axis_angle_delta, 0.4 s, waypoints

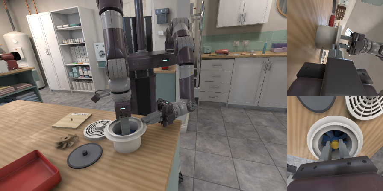R 483 -267 67, 0 0 -100, -98 17 0, 26. L 471 -184 72, 17 -99 -2, 1 -2 100, 4. Base. Camera 940 -335 374, -89 29 -36, 33 94 -7

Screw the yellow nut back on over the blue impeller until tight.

right position: 0.0 0.0 -0.1; rotation: 0.01 -0.01 -1.00 51.0; gripper: 0.0
left position: 0.1 0.0 -0.1; rotation: 0.66 0.67 0.34 0.7; gripper: 0.0
base: 0.0 0.0 0.0
